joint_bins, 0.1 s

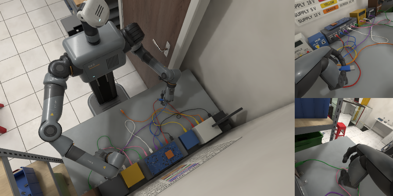R joints 73 52 -87 69 -94 104 12, 530 -281 126, 15 -20 -97, -91 -41 -6, 10, tips 17 28 107, 26 65 109, 6 44 75, -13 40 66. L joints -23 13 9 130 48 -82 -15, 380 266 68, -14 -32 -94, -94 35 2, 2, tips 15 -33 107, 25 -58 110, 6 -45 63, -14 -42 57. Torso joints 766. Base. Camera 674 -149 1342, -26 25 -93, 53 84 7

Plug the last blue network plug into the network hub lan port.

128 128 128 128 128 128 128 27 128 128 128 128 128 128 128 128 128 128 128 128 128 128 124 129 113 140 152 0 128 128 128 128 128 128 128 128 128 128 128 128 127 128 128 128
